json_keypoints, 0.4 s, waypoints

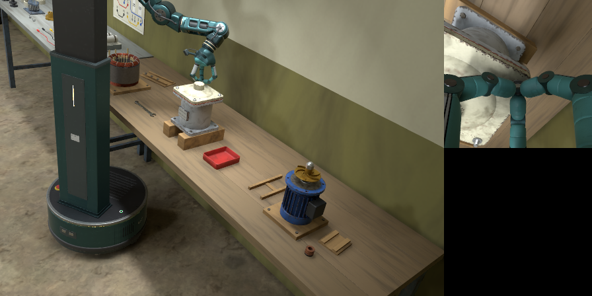R 99 -483 228, -1 0 -100, 87 -49 -1, 8, tips 0 -12 136, 10 6 136, -11 6 136. Base. Camera -1611 -1150 986, 82 25 -51, 37 -92 13
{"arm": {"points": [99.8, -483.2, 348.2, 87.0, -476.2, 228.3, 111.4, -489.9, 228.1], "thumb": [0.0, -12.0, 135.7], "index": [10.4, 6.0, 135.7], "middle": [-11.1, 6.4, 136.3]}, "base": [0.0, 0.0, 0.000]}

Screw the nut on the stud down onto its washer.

{"arm": {"points": [100.1, -482.7, 348.4, 90.2, -478.8, 228.5, 108.8, -486.1, 228.4], "thumb": [0.0, -10.9, 134.7], "index": [8.9, 5.0, 134.2], "middle": [-9.0, 4.9, 134.7]}}
